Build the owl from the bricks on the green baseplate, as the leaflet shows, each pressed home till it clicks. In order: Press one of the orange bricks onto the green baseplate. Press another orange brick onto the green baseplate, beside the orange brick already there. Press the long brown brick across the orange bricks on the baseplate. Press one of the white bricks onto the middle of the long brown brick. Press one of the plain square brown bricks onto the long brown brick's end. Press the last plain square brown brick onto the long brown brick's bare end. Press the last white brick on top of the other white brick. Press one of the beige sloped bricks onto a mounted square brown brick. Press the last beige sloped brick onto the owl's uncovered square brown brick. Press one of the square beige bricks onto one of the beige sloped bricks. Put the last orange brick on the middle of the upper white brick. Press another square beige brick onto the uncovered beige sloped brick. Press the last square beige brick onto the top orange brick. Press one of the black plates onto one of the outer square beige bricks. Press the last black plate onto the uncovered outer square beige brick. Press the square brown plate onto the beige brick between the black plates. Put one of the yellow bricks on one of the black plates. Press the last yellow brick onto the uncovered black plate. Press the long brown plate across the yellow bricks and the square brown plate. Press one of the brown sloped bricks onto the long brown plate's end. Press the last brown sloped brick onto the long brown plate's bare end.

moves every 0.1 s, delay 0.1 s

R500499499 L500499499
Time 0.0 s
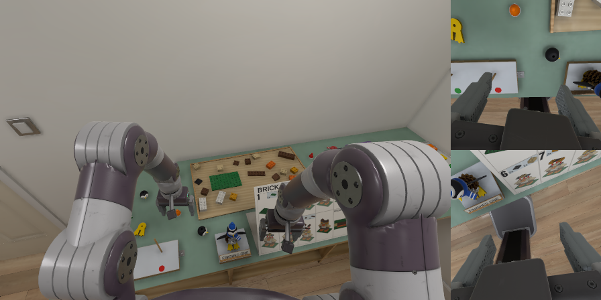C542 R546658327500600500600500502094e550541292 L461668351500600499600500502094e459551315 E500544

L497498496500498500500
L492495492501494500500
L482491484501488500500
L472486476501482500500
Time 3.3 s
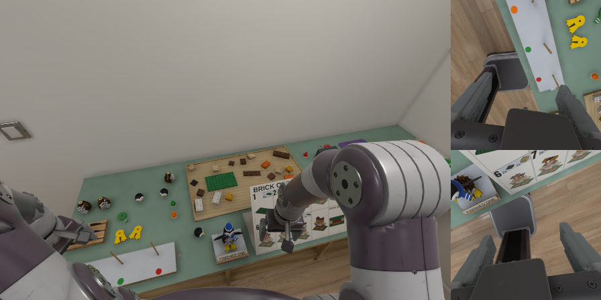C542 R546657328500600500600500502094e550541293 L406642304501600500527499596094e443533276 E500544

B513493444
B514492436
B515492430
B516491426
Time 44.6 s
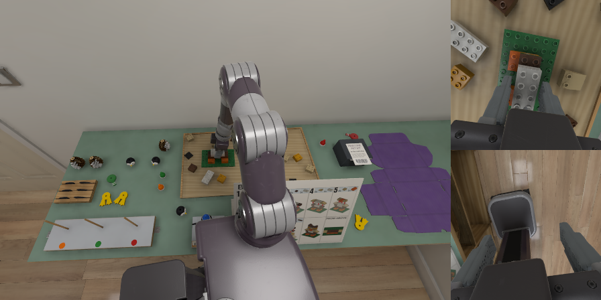C555 R603655213500600500518500402094e569538204 L495697383479598499495500600044e512576357 E581557

hold
L501496498
L501491499
L499485499500500499500
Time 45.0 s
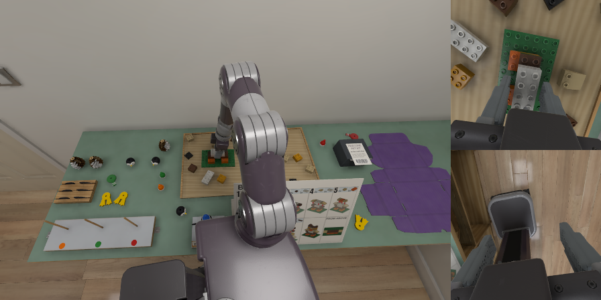C555 R603655213500600500518500402094e569538204 L495696383479598499495500600044e512576357 E581557

L491479495500500495500
L481477489500501490504
L472484484500505487500
L466495481499512486500
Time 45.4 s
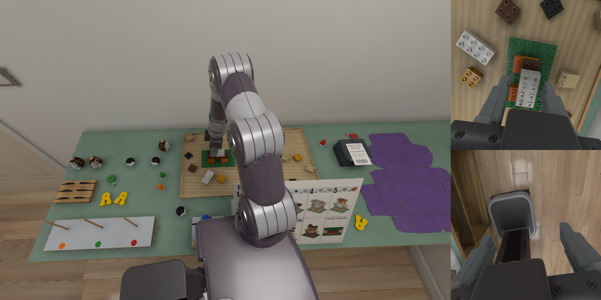C555 R603655213500600500518500402094e569538204 L488687379491600500498500600048e502566352 E581557

L461506479499520491500
L458514479500525496500
L461524480500526500500
L468530483500523501500
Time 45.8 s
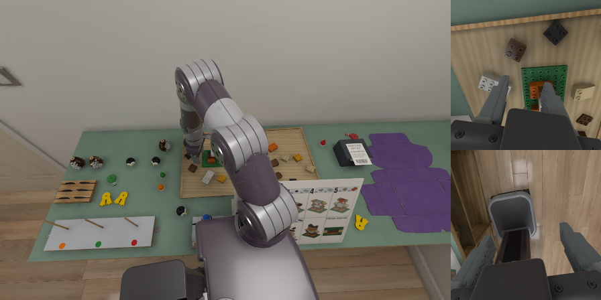C555 R604655214500600500518500402094e569538204 L473691372501600501525499597048e490569348 E581557

L481527490500516501500
L492520495500510501500
L498510498
hold
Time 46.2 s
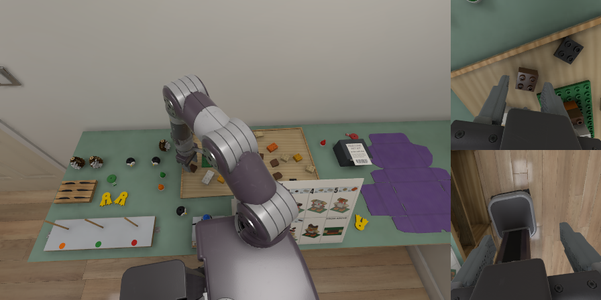C555 R604655213500600500518500402094e569538204 L466702368501600500545499589048e482579347 E581557

hold
hold
L502502500500501501500
L503505501
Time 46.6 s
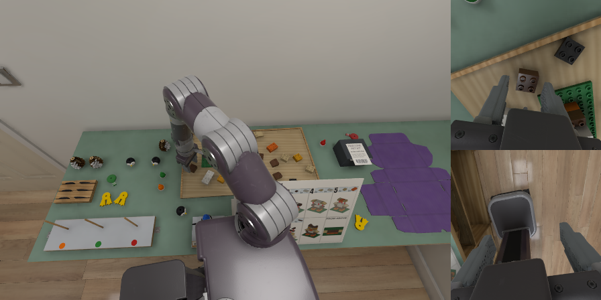C555 R604655214500600500518500402094e569538204 L466703368500600500545500589048e482580348 E581557

L503508500500501500500
L502510499
L501510499
L500509499500500500496
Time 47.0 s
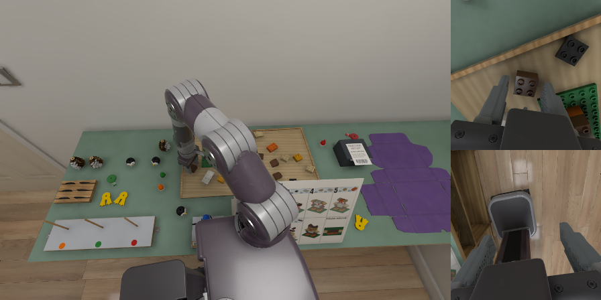C555 R603655213500600500518500402094e569538204 L467706368500600500546500589048e481583348 E581557

L500506499
L501503499
hold
hold
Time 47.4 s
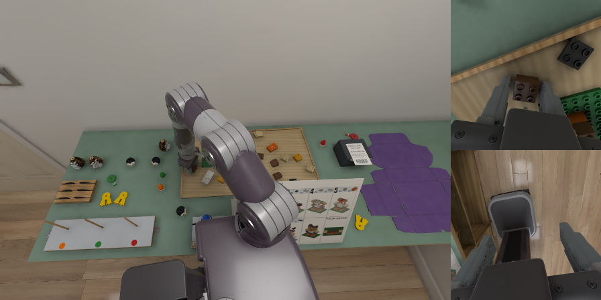C555 R604655213500600500518500402094e569538204 L467709368500600500546500589044e481586349 E581557

L501499499500500500477
hold
hold
L500499500
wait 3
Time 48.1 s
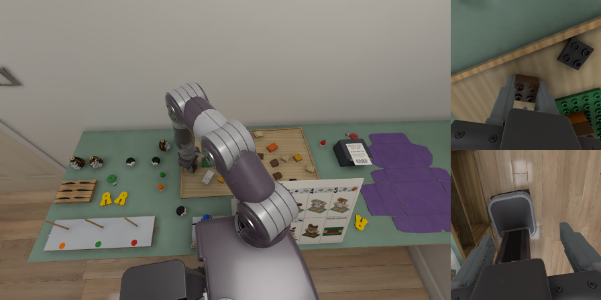C555 R603655213500600500518500402094e569538204 L467709368500600500546500589031e481586349 E581557

L501493499
L501486499500498500500
L503476501500492500500
L507470504500486500500
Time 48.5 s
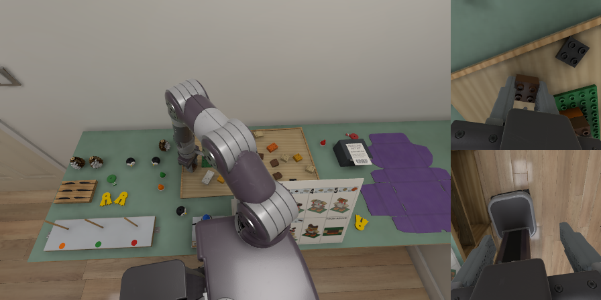C555 R604655213500600500518500402094e569538204 L467705368500600500544500590031e481583349 E581557

L517470513500480500500
L526474522500476500500
L531484527500476499500
L531494526501478499500
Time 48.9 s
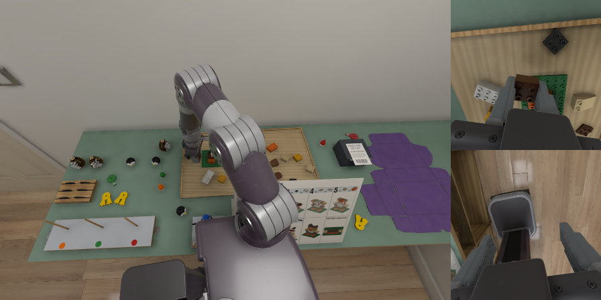C555 R603655214500600500518500402094e569538204 L476693377500600500510500599031e491573351 E581557

L523502518501485499500
L513505509501492499500
L505504503
L501501500500499500500
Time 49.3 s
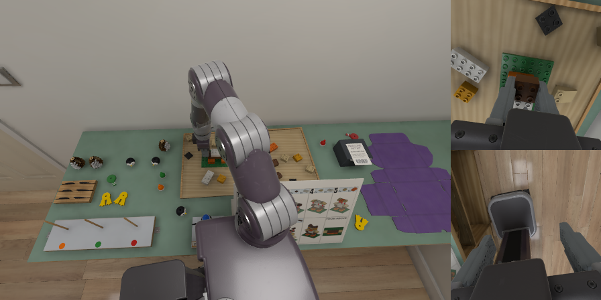C555 R603655213500600500518500402094e569538204 L482695382500600500495500600031e495575354 E581557

hold
hold
L503503501
L506507502
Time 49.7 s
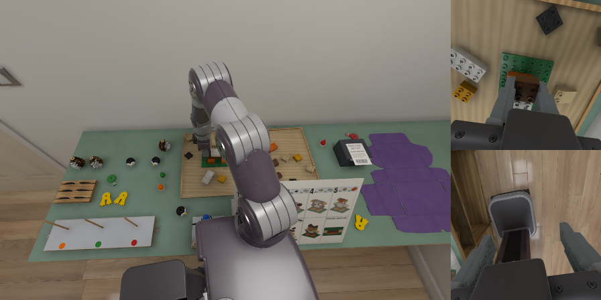C555 R603655213500600500518500402094e569538204 L482695382500600500495500600031e495575354 E581557

L506505501
L503502499
L502500496
L501501495
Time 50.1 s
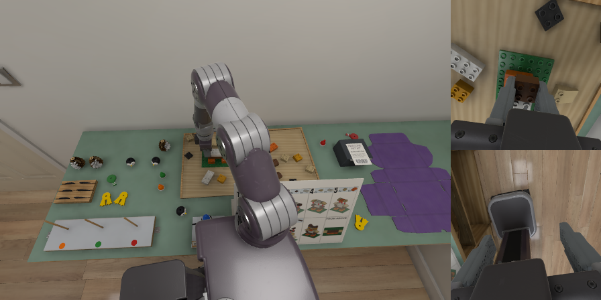C555 R603655213500600500518500402094e569538204 L484697383500600500495500600031e496576355 E581557

L501503496
L500504500
L500506500
L500506500
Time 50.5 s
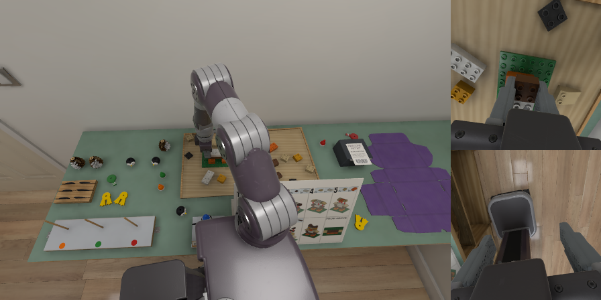C555 R603655214500600500518500402094e569539204 L484698383500600500495500600031e496577356 E581557

hold
hold
hold
L500503500
L501501499500500500513
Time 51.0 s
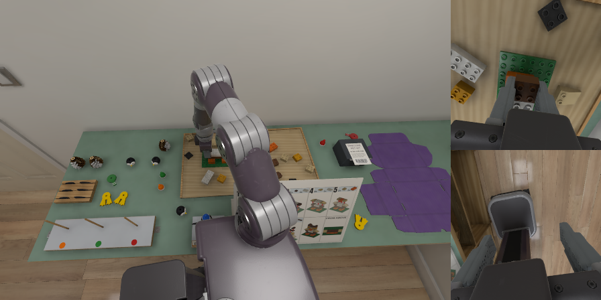C555 R603655214500600500518500402094e569539205 L484698383500600500495500600031e496577356 E581557

L501500499
hold
hold
L500497499
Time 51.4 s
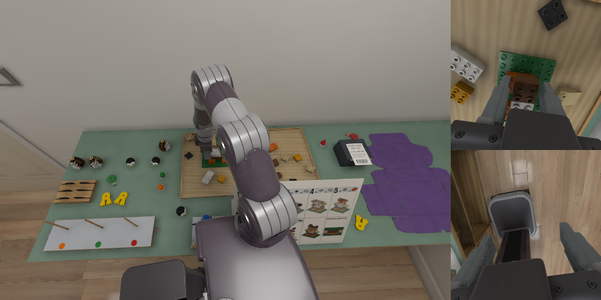C555 R603655213500600500518500402094e569538204 L484698382500600500495500600044e496577355 E581557

L500491499
L500484500500502500500
L503476501500509500500
L509471504500517501504
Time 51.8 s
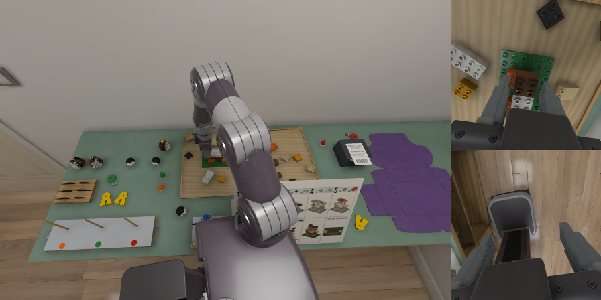C555 R603655213500600500518500402094e569538204 L485692383500600500500500600044e497572354 E581557

L522476511500525501500
L535485519500532500500
L544495524500538500500
L546503525500542500500
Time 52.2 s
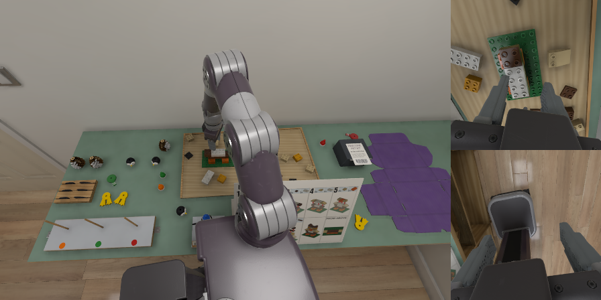C555 R603655214500600500518500402094e569538204 L495685389500600500537500593048e504568355 E581557

L546509525500544500500
L545512524500544500500
L545516523500544499500
L544519524500543499500
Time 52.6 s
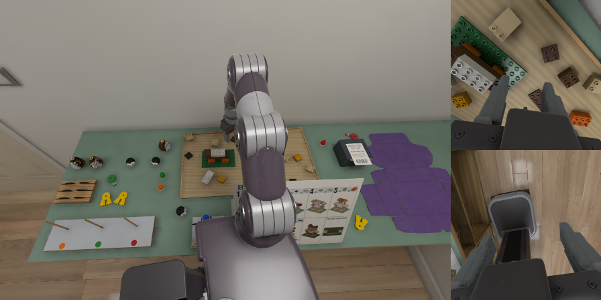C555 R603655213500600500518500402094e569538204 L516691401499600500589501545048e520575362 E581557

L541522523501539500500
L537523520501532500500
L525520513501522499500
L513515506501512499500
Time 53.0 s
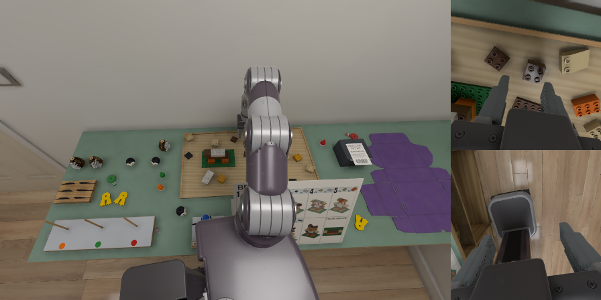C555 R603655213500600500518500402094e569538204 L531700409499600499600501499048e529587366 E581557

L504508502501505499500
L501502500
hold
hold
L499507500
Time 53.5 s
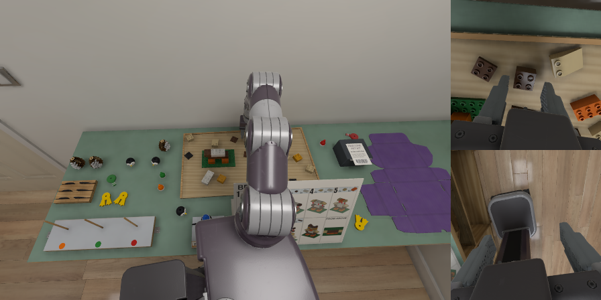C555 R603655213500600500518500402094e569538204 L532702410500600500600500494048e530590367 E581557

L499514500500501500500
L499515500
L499510500500500500496
L500506499
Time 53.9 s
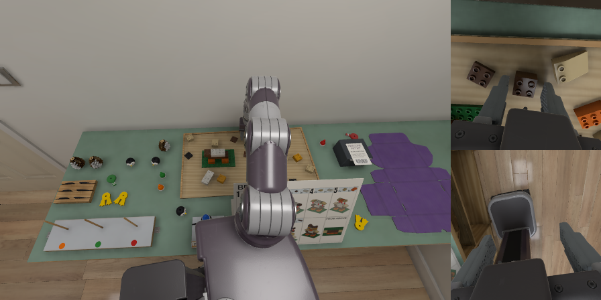C555 R603655213500600500518500402094e569538204 L532707410500600500600500493048e530594368 E581557

hold
L500500498
hold
L499499499501500500477
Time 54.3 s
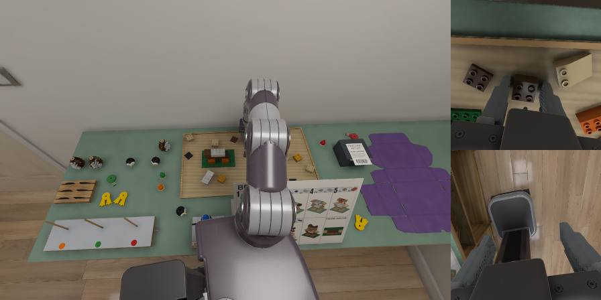C555 R603655213500600500518500402094e569538204 L532709410500600500600500493044e530596368 E581557

hold
L500499499
hold
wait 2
L500493499500501500500
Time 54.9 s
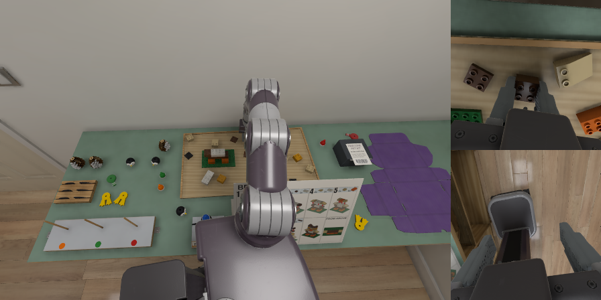C555 R603655213500600500518500402094e569538204 L532709410500600500600500493031e530595368 E581557

L499487498500505500500
L494478493500515500500
L488473486500525501500
L483474480500533501500
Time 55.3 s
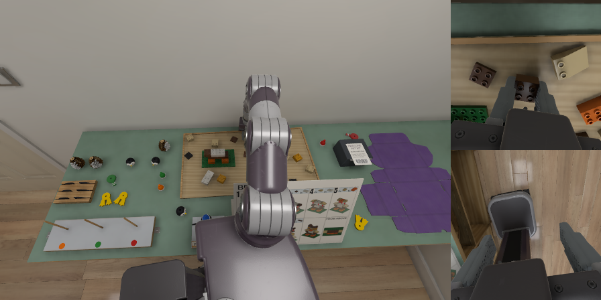C555 R603655213500600500518500402094e569538204 L530702408500600501598500478031e528587366 E581557

L480479476499538501500
L479485475499540501500
L478488475499540501500
L478491474499540501500
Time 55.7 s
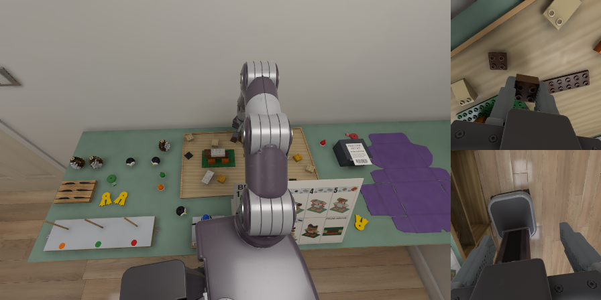C555 R603655213500600500518500402094e569538204 L522695399500600501571501430031e523576362 E581557

L478493472499540501500
L477497473500537501500
L478500474500532500500
L484504481500523500500
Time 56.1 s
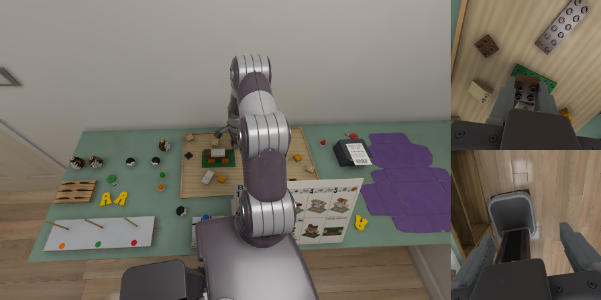C555 R603655213500600500518500402094e569538204 L514692389500600501529501404031e518572359 E581557

L491506489500514501500
L496505494
L499502498500502500500
hold
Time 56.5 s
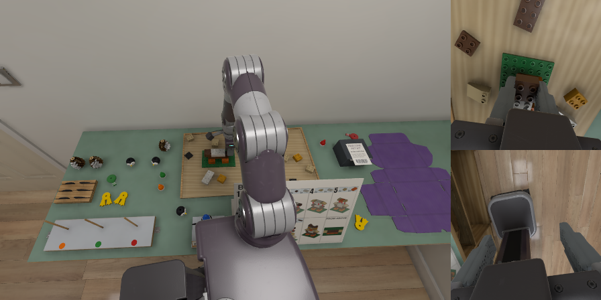C555 R603655213500600500518500402094e569538204 L509695383500600500505500400031e514572358 E581557

L500498499500500500500
L500498499
hold
L500500499
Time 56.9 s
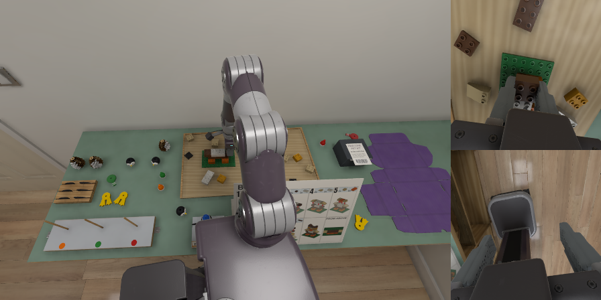C555 R603655213500600500518500402094e569538204 L510695384500600500505500400031e514572358 E581557

L497502498
L495505497
L495504498
L497502500
